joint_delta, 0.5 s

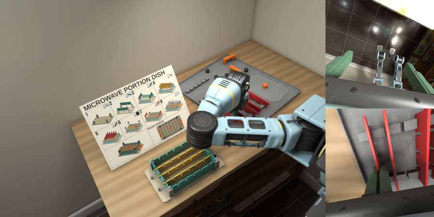R joints 129 37 86 133 -94 -86 -77, 26 -561 35, 1 0 -100, -100 4 -1, 3. L joints 156 46 -89 116 -56 102 -106, 387 193 247, 0 0 -100, 0 -100 0, 110. Torso joints 350. Base. Camera 695 -97 905, -39 -60 -70, -76 64 -13

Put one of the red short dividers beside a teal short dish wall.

R512462378495411421532497 L499500500499499500499500 B500500500
